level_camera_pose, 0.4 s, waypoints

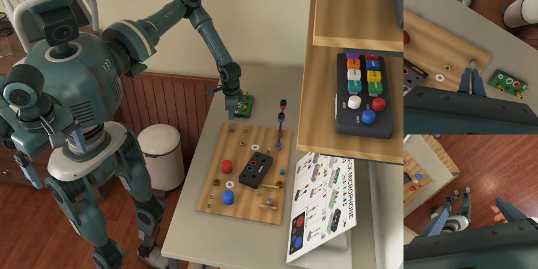R -339 619 567, 0 100 0, -60 0 -80, 110. L 57 1053 1192, 0 100 0, 1 0 100, 6. Base. Camera 1152, -4 69 72, 100 6 0
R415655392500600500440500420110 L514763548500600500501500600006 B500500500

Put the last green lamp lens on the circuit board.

L520769571500600500504500600000
